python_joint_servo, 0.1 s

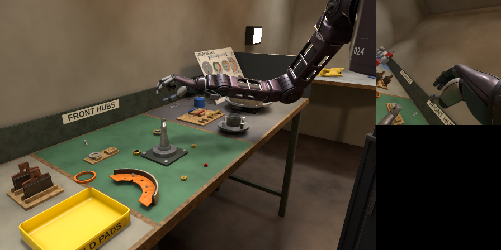R joints 6 32 -4 99 -6 -13 40, 584 -284 192, 81 3 -58, 58 -2 81, 18, tips 13 24 104, 19 55 106, 5 55 105, -8 34 56, -18 33 51. Torso joints 790. Base. Camera 632 552 412, -14 -92 -36, -99 16 0
arm.servo_j([0.098, 0.551, -0.072, 1.733, -0.106, -0.219, 0.690])
arm.gripper.move(0.018)
arm.move_thumb(0.013, 0.024, 0.104)
arm.move_index(0.019, 0.055, 0.106)
arm.move_middle(0.005, 0.055, 0.105)
arm.move_ring(-0.008, 0.034, 0.056)
arm.move_little(-0.018, 0.033, 0.051)
torso.move(0.790)
base.move(0.000, 0.000, 0.000)

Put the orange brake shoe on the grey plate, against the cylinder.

arm.servo_j([0.201, 0.687, -0.243, 1.782, 0.029, -0.372, 0.711])
arm.gripper.move(0.019)
arm.move_thumb(0.013, 0.024, 0.105)
arm.move_ring(-0.009, 0.034, 0.055)
arm.move_little(-0.018, 0.033, 0.050)
